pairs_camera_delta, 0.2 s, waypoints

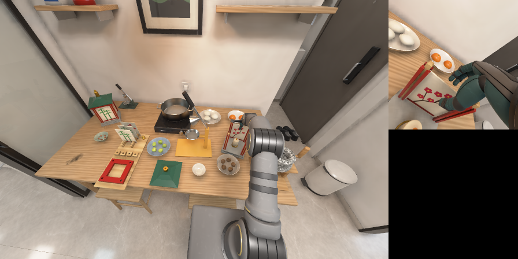R 318 -25 881, -1 59 81, 42 -73 54, 40, tips 13 13 104, 20 66 105, 5 66 105. Base. Head 6 46. Camera 788, 0 -70 -72

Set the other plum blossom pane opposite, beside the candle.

position x=-3 y=-16 z=-22 grip=+1 thumb thumb_x=+0 thumb_y=+0 thumb_z=+0 index index_x=+0 index_y=+0 index_z=+0 middle middle_x=+0 middle_y=+0 middle_z=+0 | base forward=+0 left=+0 turn_left=+0.0
